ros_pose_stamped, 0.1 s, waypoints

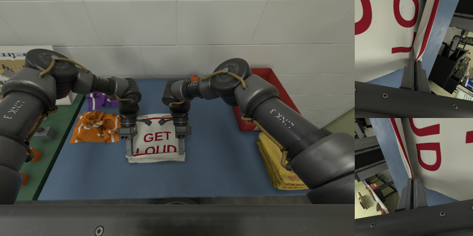R 373 -17 826, -76 -2 -64, 64 1 -77, 3. L 366 206 826, -76 -2 -65, -65 -2 76, 3. Base. Head 0 54. Camera 123 0 1429, 58 0 -81, 0 -100 0
right_pose: {position: {x: 0.3725, y: -0.0169, z: 0.8257}, orientation: {x: -0.633, y: -0.649, z: 0.303, w: 0.294}}
right_gripper: {position: 0.0026}
left_pose: {position: {x: 0.3664, y: 0.2061, z: 0.8256}, orientation: {x: 0.652, y: -0.631, z: -0.294, w: 0.301}}
left_gripper: {position: 0.0028}
base: {forward: 0.0000, left: 0.0000, turn_left: 0.000}
head: {pan: -0.001, tilt: 0.949}

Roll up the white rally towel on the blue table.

right_pose: {position: {x: 0.3747, y: -0.0168, z: 0.8255}, orientation: {x: -0.632, y: -0.649, z: 0.303, w: 0.295}}
right_gripper: {position: 0.0015}
left_pose: {position: {x: 0.3696, y: 0.2072, z: 0.8255}, orientation: {x: 0.652, y: -0.631, z: -0.294, w: 0.300}}
left_gripper: {position: 0.0049}
base: {forward: 0.0002, left: 0.0000, turn_left: 0.000}
head: {pan: -0.002, tilt: 0.949}
